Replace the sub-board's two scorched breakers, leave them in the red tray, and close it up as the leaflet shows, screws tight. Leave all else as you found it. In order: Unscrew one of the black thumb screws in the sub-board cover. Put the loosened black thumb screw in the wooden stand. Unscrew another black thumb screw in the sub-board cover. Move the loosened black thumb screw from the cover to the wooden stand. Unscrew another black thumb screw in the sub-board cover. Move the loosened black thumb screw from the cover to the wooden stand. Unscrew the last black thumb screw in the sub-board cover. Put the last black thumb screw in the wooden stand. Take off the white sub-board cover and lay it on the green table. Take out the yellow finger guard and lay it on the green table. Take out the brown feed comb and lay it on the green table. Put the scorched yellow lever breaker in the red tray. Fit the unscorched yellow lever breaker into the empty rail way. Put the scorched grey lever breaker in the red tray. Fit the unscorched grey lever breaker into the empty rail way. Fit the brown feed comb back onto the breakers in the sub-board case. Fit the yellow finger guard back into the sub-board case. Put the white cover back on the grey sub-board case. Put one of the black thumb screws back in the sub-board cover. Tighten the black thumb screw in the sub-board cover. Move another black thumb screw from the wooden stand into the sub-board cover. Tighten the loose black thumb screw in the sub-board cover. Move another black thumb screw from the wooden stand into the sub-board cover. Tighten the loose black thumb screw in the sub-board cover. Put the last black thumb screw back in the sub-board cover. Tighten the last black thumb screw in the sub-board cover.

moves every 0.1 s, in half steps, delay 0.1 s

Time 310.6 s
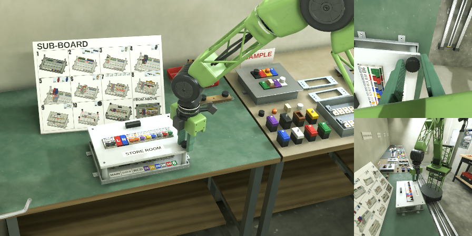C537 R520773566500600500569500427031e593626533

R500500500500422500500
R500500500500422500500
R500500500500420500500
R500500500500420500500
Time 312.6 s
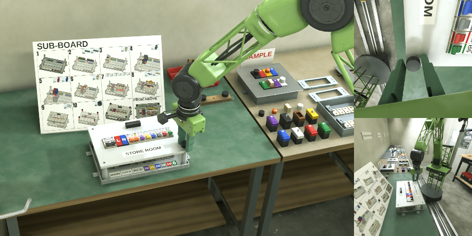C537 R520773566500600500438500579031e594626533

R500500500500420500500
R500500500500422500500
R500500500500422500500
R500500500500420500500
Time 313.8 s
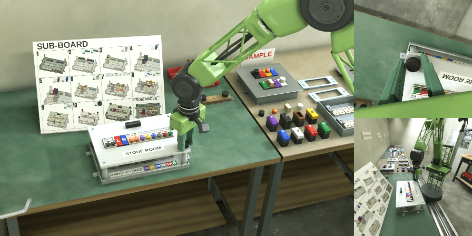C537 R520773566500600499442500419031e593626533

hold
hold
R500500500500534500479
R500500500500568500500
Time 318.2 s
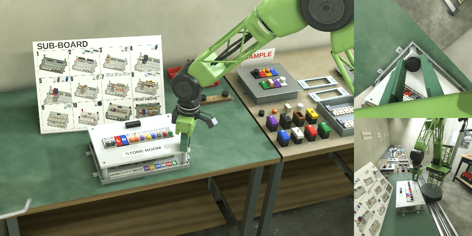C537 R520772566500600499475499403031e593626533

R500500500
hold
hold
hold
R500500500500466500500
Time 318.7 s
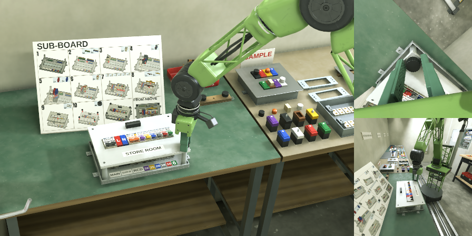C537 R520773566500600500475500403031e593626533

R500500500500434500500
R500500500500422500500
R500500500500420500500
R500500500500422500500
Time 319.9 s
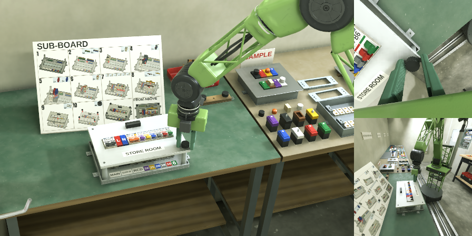C537 R520773566500600500600500495031e593626533

R500500500500420500500
R500500500500422500500
R500500500500422500500
R500500500500422500500
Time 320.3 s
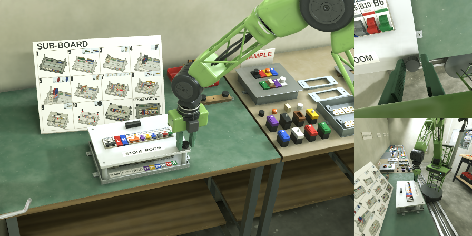C537 R520773566500600500585500553031e593626533

R500500500500422500500
R500500500500420500500
R500500500500420500500
R500500500500422500500
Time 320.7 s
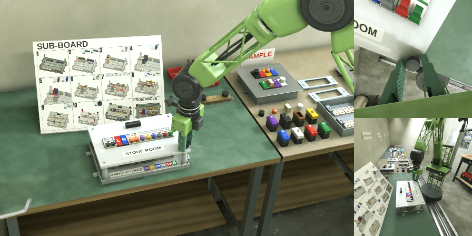C537 R520773566500600500539500592031e594626533

R500500500500422498500
R500500500500422498500
R498500500500422500500
R500500500500420500500
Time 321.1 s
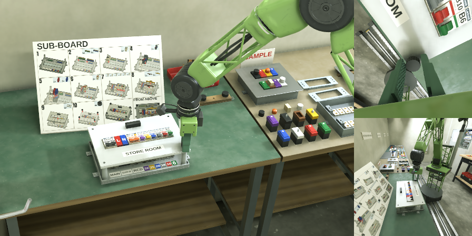C537 R520773566500600500480500598031e593626533

R500500500500420500500
R500500500500422500500
R500500500500422500500
R500500500500422500500
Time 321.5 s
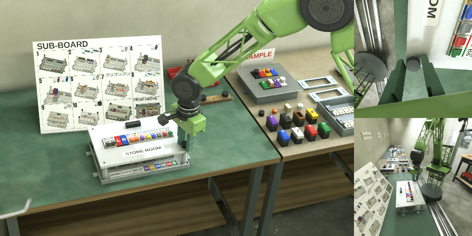C537 R520773566500600500427500569031e593626533

R500500500500420500500
R500500500500420500500
R500500500500422500500
R500500500500422500500
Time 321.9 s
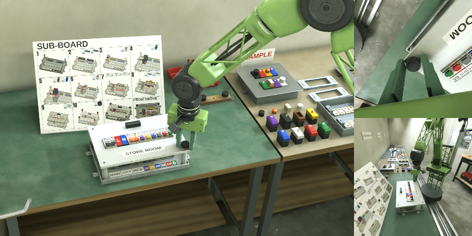C537 R520773566500600500401500515031e593626533

R500500500500422500500
R500500500500422500500
R500500500500420500500
R500500500500420500500
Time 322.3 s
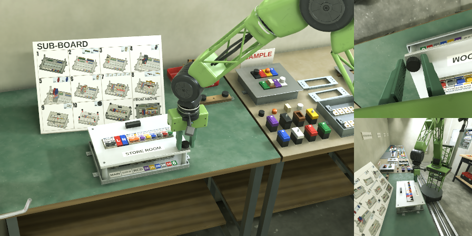C537 R520773566500600500411500455031e593626533

R500500500500422500500
R500500500500428500500
R500500500500454500500
hold
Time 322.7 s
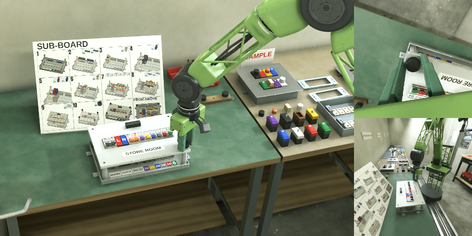C537 R520773566500600500443500418031e593626533

hold
hold
R500500500500534500479
R500500500500568500500
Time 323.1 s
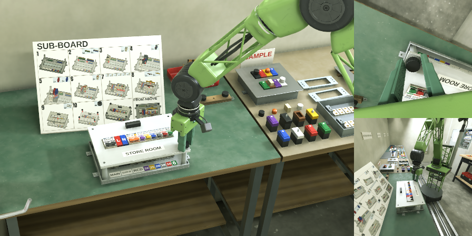C537 R520773566500600500435500424028e593626533

R500500500500578500500
R500500500500580500500
R500498500500580500500
R500498500500578500500
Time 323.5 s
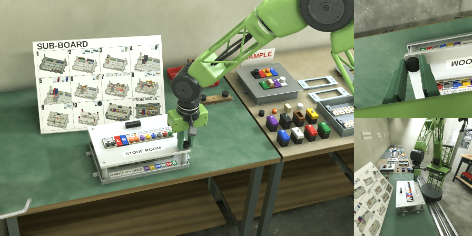C537 R520773566500600500405500468023e593626533

R500498500500578500500
R500498500500580500500
R502498500500580500500
R502498500500578500500
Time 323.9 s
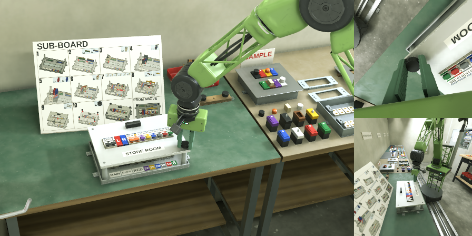C537 R520773566500600500404500528023e593626533

R502498500500578500500
R502498500500580500500
R502498500500580500500
R502498500500578500500
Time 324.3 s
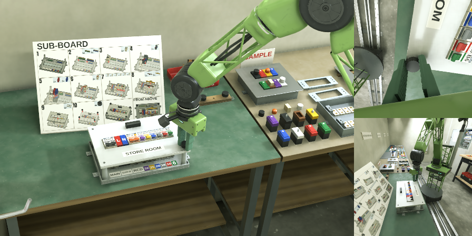C537 R520773566500600500437500578023e593626533

R502498500500578500500
R502498500500578500500
R502498500500580500500
R502498498500580500500
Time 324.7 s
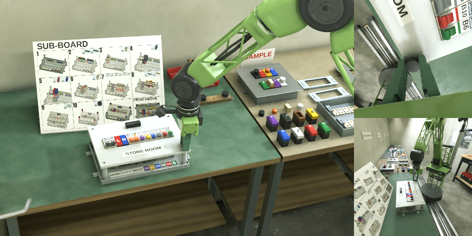C537 R520773566500600500492500600023e593626533

R502498498500578500500
R502498498500578500500
R502498498500580500500
R502498498500580500500
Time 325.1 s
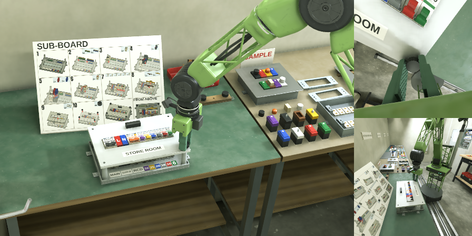C537 R520773566500600500557500582023e593626533

R502498498500578500500
R502498498500578500500
R502498498500580500500
R502498498500580500500
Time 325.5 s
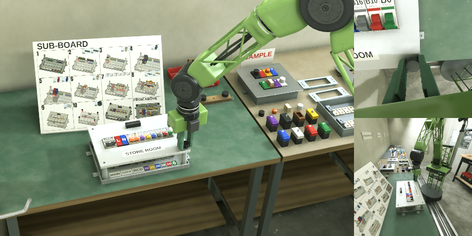C537 R520773566500600500591500542023e593626533

R502498498500578500500
R502498498500578500500
R500498498500580500500
R500498498500580500500
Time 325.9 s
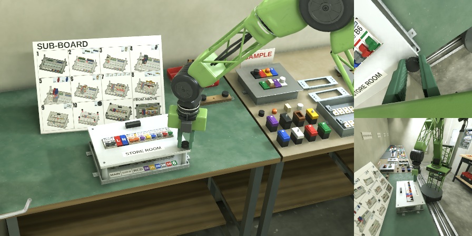C537 R520773566500600500598500482023e593626533

R500498498500578500500
R500498498500578500500
R500498498500578500500
R500498498500578500500
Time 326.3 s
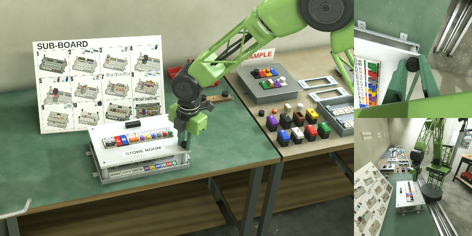C537 R520773566500600500565500424023e593626533

R500498498500580500500
R500498498500580500500
R500498498500578500500
R500498498500578500500
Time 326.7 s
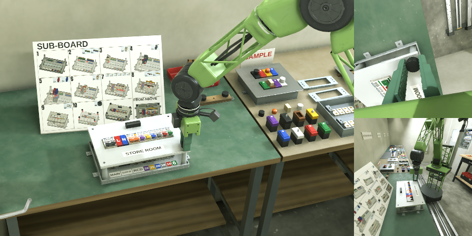C537 R520773566500600500510500400023e593626533

R500498498500574500510
R500498500500546500508
hold
R500500500500502500500
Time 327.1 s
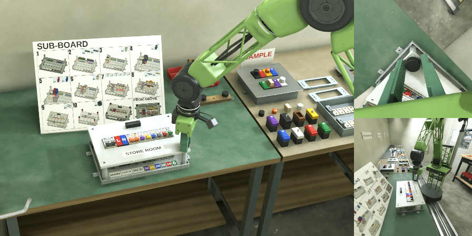C537 R520773566500600500475500403031e593626533

hold
hold
R500500500500466500500
R500500500500432500500
R500500500500420500500
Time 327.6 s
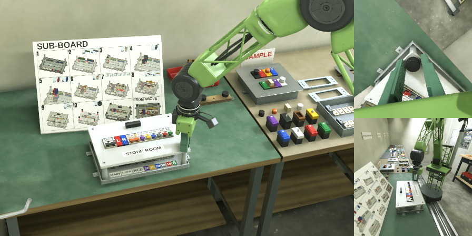C537 R520773566500600500492500400031e593626533

R500500500500420500500
R500500500500422500500
R500500500500422500500
R500500500500420500500
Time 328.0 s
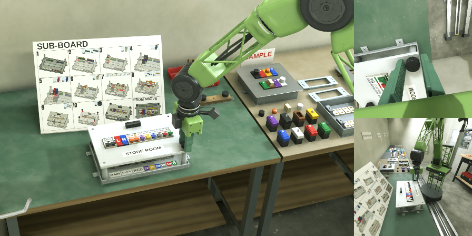C537 R520773566500600500551500414031e593626533

R500500500500420500500
R500500500500422500500
R500500500500422500500
R500500500500422500500
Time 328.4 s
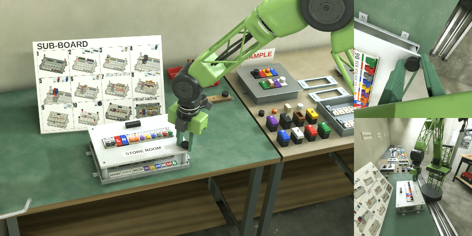C537 R520773566500600500588500452031e593626533

R500500500500420500500
R500500500500420500500
R500500500500422500500
R500500500500422498500
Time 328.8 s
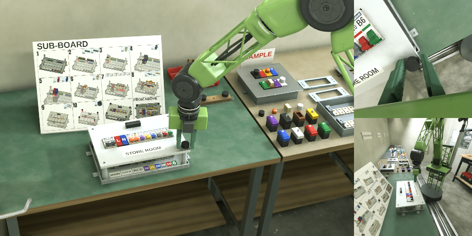C537 R520773566500600500598500518031e593626533

R500500500500420498500
R500500500500420500500
R500500500500422500500
R500500500500422500500
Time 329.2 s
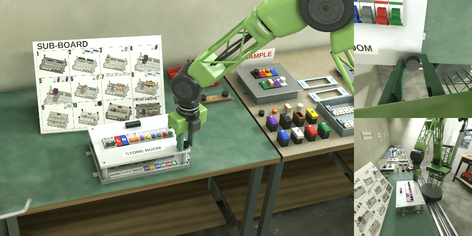C537 R520773566500600500570500571031e593626533

R500500500500422500500
R500500500500422500500
R500500500500420500500
R500500500500420500500
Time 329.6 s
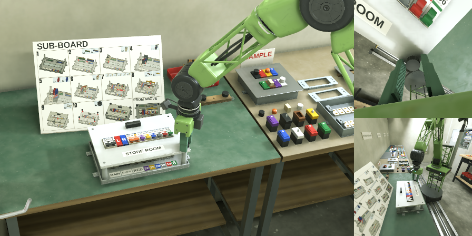C537 R520773566500600500517500599031e593626533

R500500500500422500500
R500500500500422500500
R500500500500420500500
R500500500500420500500
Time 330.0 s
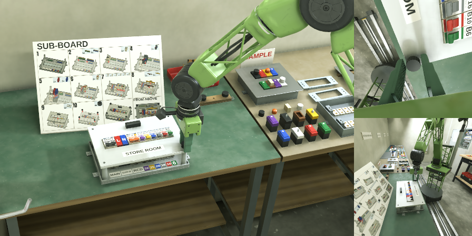C537 R520773566500600500457500590031e593626533

R500500500500422500500
R500500500500422500500
R500500500500420500500
R500500500500420500500
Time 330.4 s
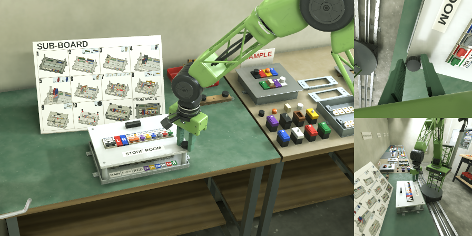C537 R520773566500600500417500556031e593626533

R500500500500422500500
R500500500500422500500
R500500500500422500500
R500500500500422500500
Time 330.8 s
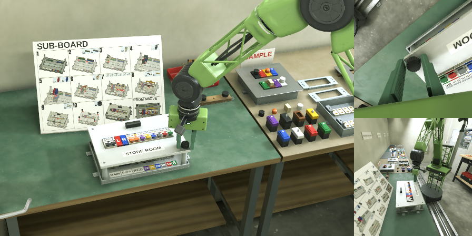C537 R520773566500600500400500491031e593626533

R500500500500420500500
R500500500500420500500
R500500500500422500500
R500500500500426500500
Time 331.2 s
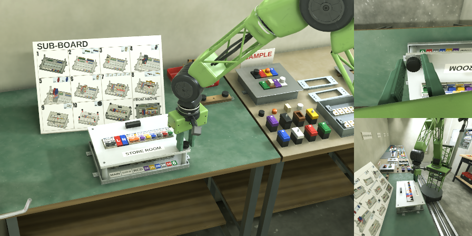C537 R520773566500600500419500441031e593626533

R500500500500454500500
hold
hold
R500500500500534500479
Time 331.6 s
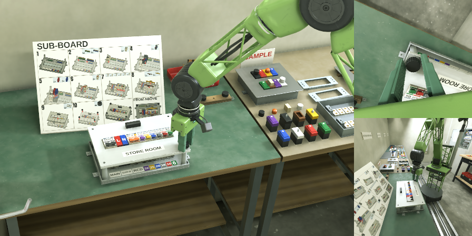C537 R520773566500600500444500417031e593626533

R500500500500568500500
R500500500500578500500
R500500500500580500500
R500500500500580500500
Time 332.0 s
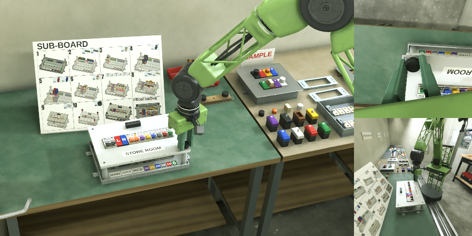C537 R520773566500600500412500452023e593626533

R500500500500578500500
R500500500500578500500
R500500502500580500500
R502500502500580500500
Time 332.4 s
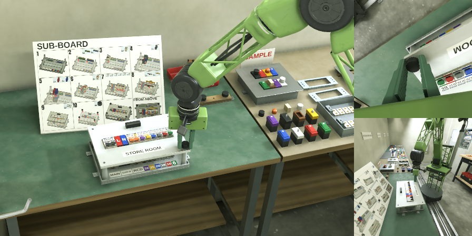C537 R520773566500600500401500511023e593626533

R502500500500578500500
R502500500500578500500
R502500500500580500500
R502500500500580500500
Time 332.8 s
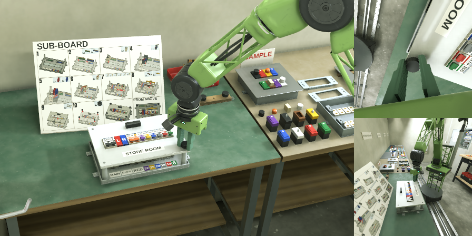C537 R520773566500600500425500566023e593626533

R502500500500580500500
R504500501500578500500
R504500501500578500500
R504500501500580500500
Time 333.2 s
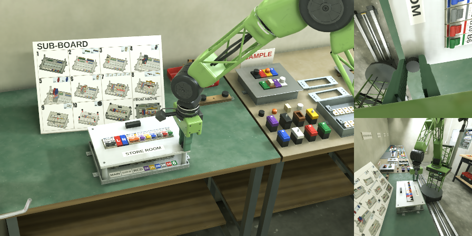C537 R520773566500600500476500597023e593626533

R504500499500580500500
R504500499500578500500
R504500499500578500500
R504500499500580500500
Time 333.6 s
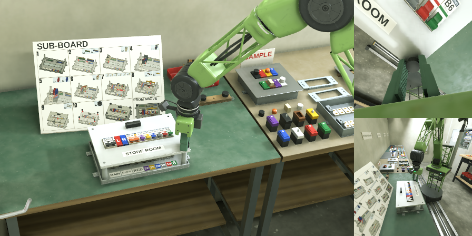C537 R520773566500600500536500593023e593626533

R504500499500580500500
R502500498500578500500
R502500498500578500500
R503500497500580500500
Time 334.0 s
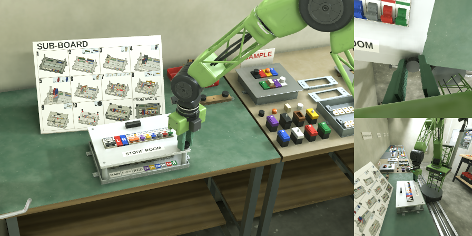C537 R520773566500600500583500556023e593626533

R503500497500580500500
R503500497500578500500
R502500498500578500500
R503500497500580500500
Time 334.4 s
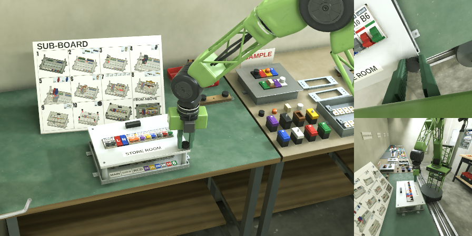C537 R520773566500600500600500505023e593626533

R501500496500580500500
R501500496500578500500
R500500498500578500500
R500500498500580500500
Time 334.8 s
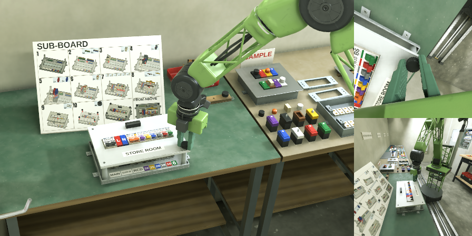C537 R520773566500600500581500441023e593626533

R500500498500580500500
R498500498500578500500
R498500498500578500500
R498500498500580500500
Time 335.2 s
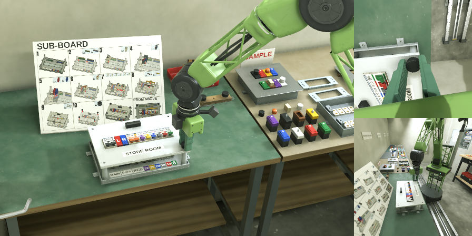C537 R520773566500600500532500405023e593626533

R498500498500580500500
R498500500500574500510
R498500500500544500507
R498500500500514500500
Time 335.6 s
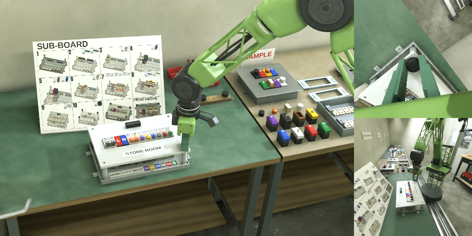C537 R520773566500600500481500402023e593626533

hold
hold
hold
R500500500500466500500
R502500500500432500500
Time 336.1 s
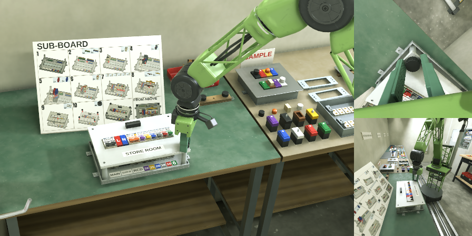C537 R520773566500600500475500403030e593626533

R500500500500422500500
R500500500500422500500
R500500500500422500500
R500500500500422500500
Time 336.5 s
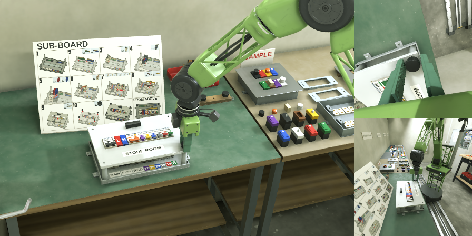C537 R520773566500600500537500407030e593626533

R500500500500420500500
R500500500500420500500
R500498500500422500500
R500500500500422500500
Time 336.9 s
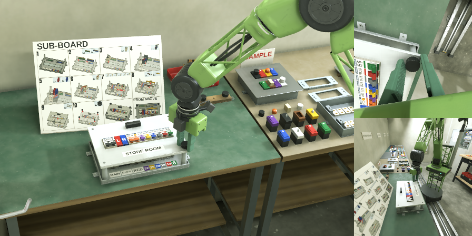C537 R520773566500600500584500445030e593626533

R500500500500420500500
R500500500500420500500
R500500500500422500500
R500500500500422500500
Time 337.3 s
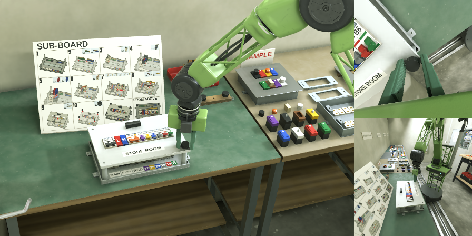C537 R520773566500600500600500503030e593626533

R500500500500422500500
R500500500500422500500
R500500500500420498500
R500500500500420498500
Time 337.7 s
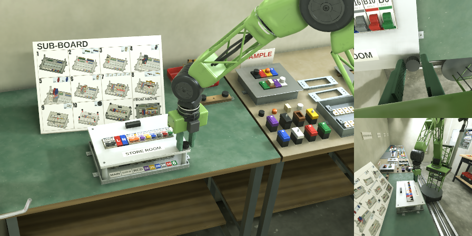C537 R520773566500600500581500559030e593626533

R500500500500422500500
R500500500500422500500
R500500500500420500500
R500500500500420500500
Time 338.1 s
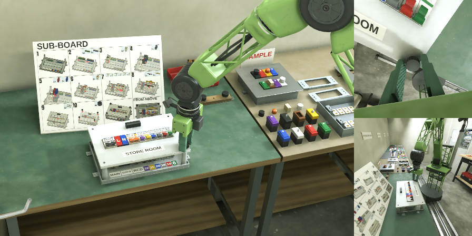C537 R520773566500600500532500595030e593626533

R500500500500422500500
R500500500500422500500
R500500500500422500500
R500500500500422500500
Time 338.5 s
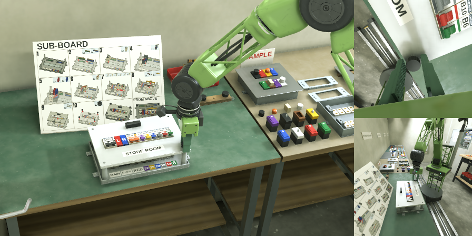C537 R520773566500600500479500598030e593626533

R500500500500420500500
R500500500500420500500
R500500500500422500500
R500500500500422500500
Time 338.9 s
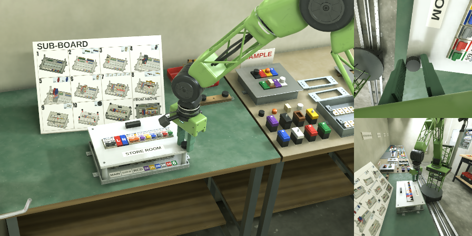C537 R520773566500600500422500562030e593626533

R500500500500422500500
R500500500500422500500
R500500500500420500500
R500500500500420500500
